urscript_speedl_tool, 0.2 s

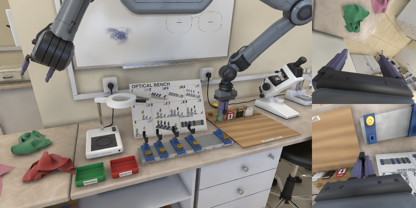R 349 430 911, 0 100 0, -96 0 -30, 11. L -583 211 883, -56 82 -8, -65 -50 -58, 94. Base. Camera 562, -1 39 92, 100 2 0

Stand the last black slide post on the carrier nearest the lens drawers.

speedl(in_tool([0.155, 0.130, 0.048, 0.00, 0.00, 0.00]), a=5) # right
rq_move(255) # right
speedl(in_tool([0.000, 0.000, 0.000, 0.00, 0.00, 0.00]), a=5) # left
rq_move(0) # left
set_base([0.000, 0.000, 0.00])
